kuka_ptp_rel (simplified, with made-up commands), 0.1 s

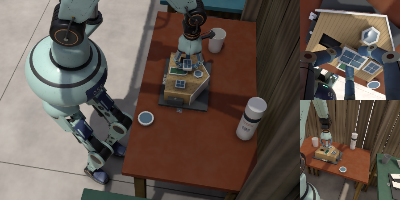R joints -29 18 118 -8 37 101, 355 200 919, 1 0 -100, 40 -92 1, 34, tips 0 -25 145, 22 12 146, -23 12 146. Torso joints 259. Base. Camera 671 -666 1968, -28 50 -82, 87 49 0

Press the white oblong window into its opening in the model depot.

PTP_REL {A1 -1.98, A2 -0.01, A3 0.50, A4 -0.47, A5 -0.34, A6 3.40}
GRIP(19.5)
